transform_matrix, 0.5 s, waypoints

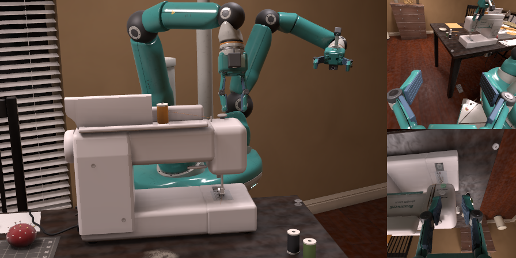R 413 -329 277, 21 -25 -95, 74 67 -1, 36. L 372 315 302, 33 -91 -24, -93 -36 7, 96. Camera 1196 -1438 542, -62 75 -23, 77 63 -3
right matrix: -0.640 0.740 0.207 0.413 0.697 0.673 -0.248 -0.329 -0.323 -0.014 -0.946 0.277; gripper: 0.036
left matrix: 0.145 -0.932 0.333 0.372 -0.200 -0.357 -0.912 0.315 0.969 0.065 -0.238 0.302; gripper: 0.096

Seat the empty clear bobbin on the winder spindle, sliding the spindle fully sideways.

right matrix: -0.835 0.471 0.284 0.506 0.446 0.882 -0.152 -0.234 -0.323 0.000 -0.947 0.128
left matrix: 0.144 -0.932 0.333 0.372 -0.200 -0.357 -0.913 0.315 0.969 0.065 -0.238 0.302
